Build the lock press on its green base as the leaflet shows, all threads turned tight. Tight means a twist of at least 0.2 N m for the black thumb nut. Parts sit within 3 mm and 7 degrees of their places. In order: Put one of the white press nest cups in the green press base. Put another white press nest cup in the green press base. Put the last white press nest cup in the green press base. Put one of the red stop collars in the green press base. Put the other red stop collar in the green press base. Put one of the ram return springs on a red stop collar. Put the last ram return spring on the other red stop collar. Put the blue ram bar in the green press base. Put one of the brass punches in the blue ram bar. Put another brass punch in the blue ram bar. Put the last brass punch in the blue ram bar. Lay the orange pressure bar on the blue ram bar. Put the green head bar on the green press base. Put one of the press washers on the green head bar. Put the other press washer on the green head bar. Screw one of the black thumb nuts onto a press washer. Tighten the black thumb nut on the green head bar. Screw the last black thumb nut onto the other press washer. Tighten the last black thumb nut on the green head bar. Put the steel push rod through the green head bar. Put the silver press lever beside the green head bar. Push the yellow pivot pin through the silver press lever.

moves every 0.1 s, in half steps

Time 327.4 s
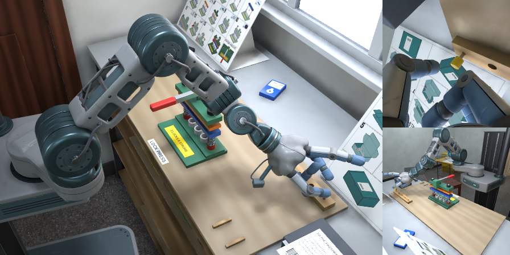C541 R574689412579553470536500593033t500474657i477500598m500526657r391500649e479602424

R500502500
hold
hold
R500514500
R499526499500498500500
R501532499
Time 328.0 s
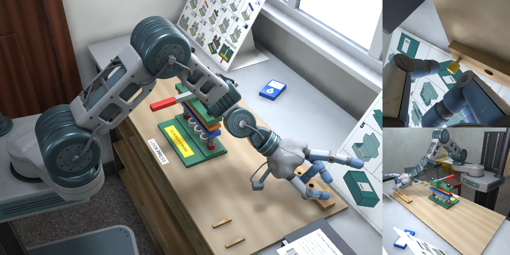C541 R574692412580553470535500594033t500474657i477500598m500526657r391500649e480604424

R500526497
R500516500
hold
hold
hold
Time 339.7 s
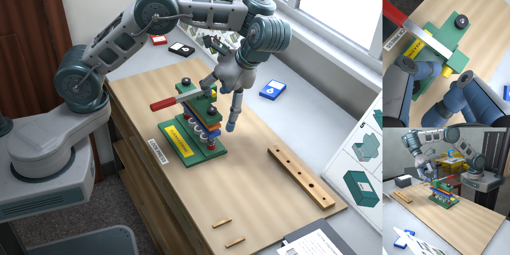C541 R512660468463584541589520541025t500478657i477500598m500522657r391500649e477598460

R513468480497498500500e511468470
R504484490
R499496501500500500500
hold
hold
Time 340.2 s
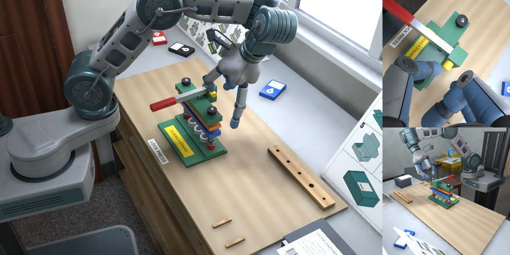C541 R513656466463584540589520541025t500478657i477500598m500522657r391500649e479594456

R505488494496500496500t500481500i519500535m500521500r545500512
R514472488490500491500t500475500i571500559m500530500r557500508
R522450479481500482500t500477500i562500550r549500504
R528434472476500476500t500486500i547500525
R528432472476500476500t500494500i529500507
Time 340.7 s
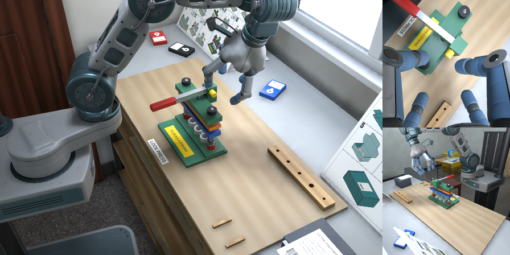C541 R517647461473592529591515539080t500451658i535500655m500550658r446500658e473588455

R524442473478500480500
R518458481484500485500
R512472490491500489500i504500500
R507486495495500493500
hold
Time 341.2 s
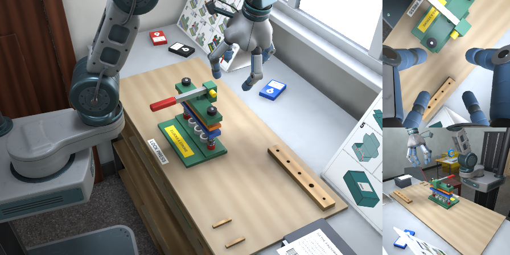C541 R522637457485597517592508538084t500449658i551500657m500552657r448500658e467583452

hold
hold
hold
hold
hold
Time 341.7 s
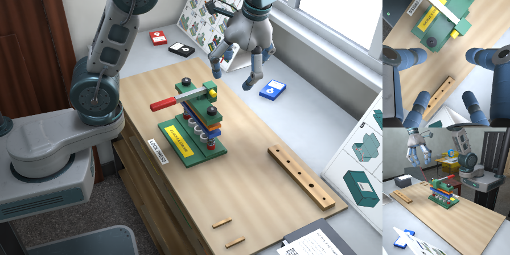C541 R522637457485597517592508538084t500449658i551500657m500552657r448500658e467583452

hold
hold
hold
hold
hold
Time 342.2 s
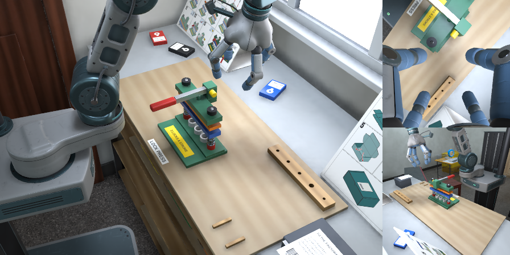C541 R522637457485597517592508538084t500449658i551500657m500552657r448500658e467583453

done
